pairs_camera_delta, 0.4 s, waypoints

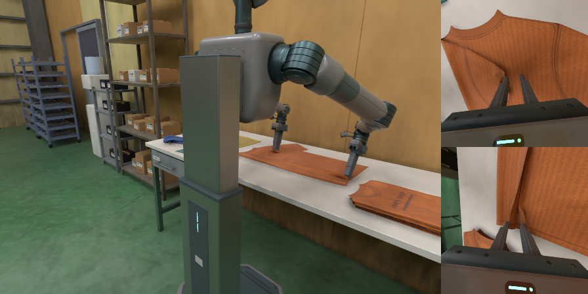R 642 136 1309, -36 93 -9, 61 31 73, 32. L 371 7 1736, -15 98 14, 70 1 72, 30. Base. Camera 1356, -1 -96 -30

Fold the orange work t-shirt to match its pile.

R: position x=+27 y=-42 z=+14 rotation rx=+14.8 ry=+4.3 rz=-14.3 grip=+3 | L: position x=+8 y=-38 z=-1 rotation rx=+6.3 ry=+1.9 rz=-6.1 grip=+4 | base forward=+0 left=+0 turn_left=+0.0
